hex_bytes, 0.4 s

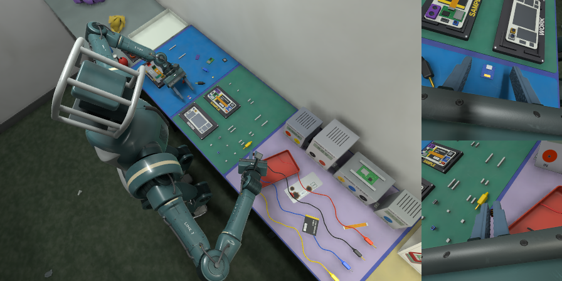R 58 1022 385, 12 57 81, 99 -1 -14, 7. L -263 1072 762, 53 64 -56, -73 0 -69, 63. Base. Camera 1110, -11 91 41, 99 12 0

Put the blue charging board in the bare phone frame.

95B415A49B0C8045D0F5B8008008008008008006C9800800800
